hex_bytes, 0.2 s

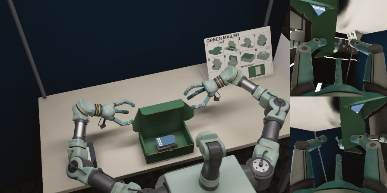R 172 1207 1186, -87 42 -25, -6 -59 -80, 69, tips 0 -42 147, 37 21 147, -36 21 147. L -130 1206 1102, 87 42 24, -47 59 66, 69, tips 0 42 147, 37 -21 147, -37 -21 147. Base. Camera 1409, -3 70 71, 100 4 0

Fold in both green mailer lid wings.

8338DE8C37FF8087BC8448008008008008008008008008008367308B380481184983A800800800800800800800800800800800800
